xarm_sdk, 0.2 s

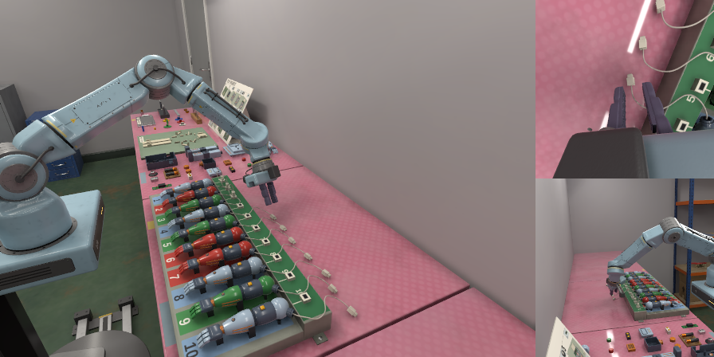R 673 -71 29, 8 -52 -85, -82 -52 24, 23. Base. Camera 360 -822 492, 33 84 -44, 92 -38 -3
arm.set_servo_cartesian([673.3, -71.2, 28.6, 164.2, -27.8, -50.3])
arm.set_gripper_position(269)
base.move(0.0, 0.0, 0.0)

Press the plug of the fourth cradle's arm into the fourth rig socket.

arm.set_servo_cartesian([675.3, -74.4, 20.5, 164.7, -30.0, -52.2])
